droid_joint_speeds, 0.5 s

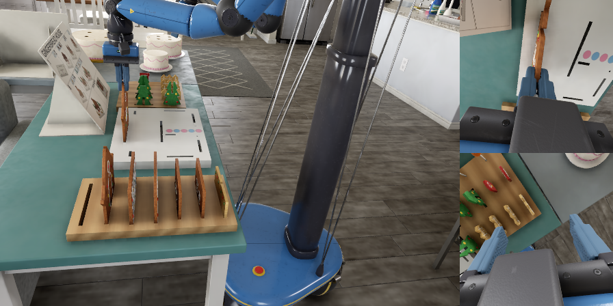R joints 35 -1 117 0 -96 -17, 414 -449 253, 28 -20 -94, -32 -94 10, 94. L joints -22 28 66 0 -94 -63, 564 24 177, 0 0 -100, -100 -9 0, 7. Torso joints 816. Base. Camera 378 1033 549, -13 -86 -50, -99 10 9

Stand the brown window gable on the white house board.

[0.00, 0.00, 0.00, 0.00, 0.00, 0.00, 0.00, 0.00, 0.00, -0.05, 0.00, 0.05, 0.00, 0.92, 0.000, 0.000, 0.000, 0.000]
